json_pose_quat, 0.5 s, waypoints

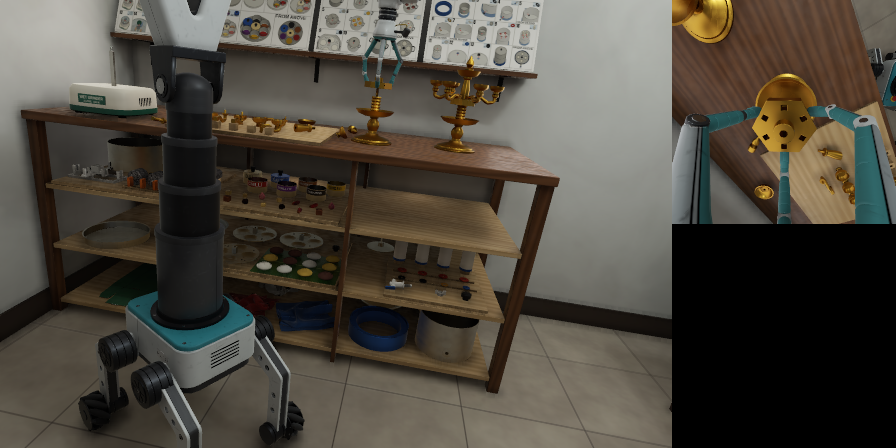R 9 -759 1005, 4 -4 -100, 49 87 -2, 78, tips 0 -44 199, 39 24 199, -39 24 199. Base. Camera -877 544 1016, 58 -75 -33, -76 -64 10
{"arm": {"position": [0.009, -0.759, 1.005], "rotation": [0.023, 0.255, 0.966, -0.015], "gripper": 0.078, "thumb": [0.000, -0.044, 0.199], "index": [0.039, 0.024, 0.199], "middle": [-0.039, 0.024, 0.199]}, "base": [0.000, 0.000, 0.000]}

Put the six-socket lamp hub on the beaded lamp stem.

{"arm": {"position": [0.009, -0.759, 0.995], "gripper": 0.063, "thumb": [0.000, -0.014, 0.193], "index": [-0.002, 0.001, 0.187], "middle": [0.002, 0.002, 0.187]}}
